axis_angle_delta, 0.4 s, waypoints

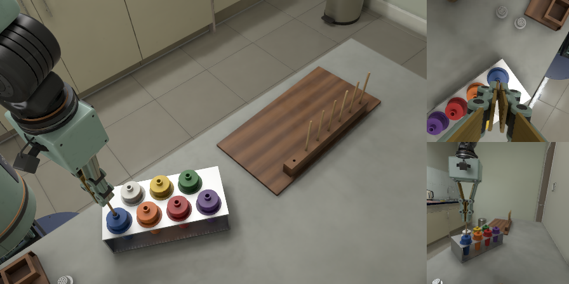R 245 -425 1011, 0 0 -100, -18 98 0, 4. Base. Camera 174 -884 1633, 39 48 -79, 70 -71 -9

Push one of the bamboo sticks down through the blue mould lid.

position: 0.0 0.0 -4.4; rotation: -0.90 -0.44 -0.04 0.4; gripper: 0.0
base: 0.0 0.0 0.0
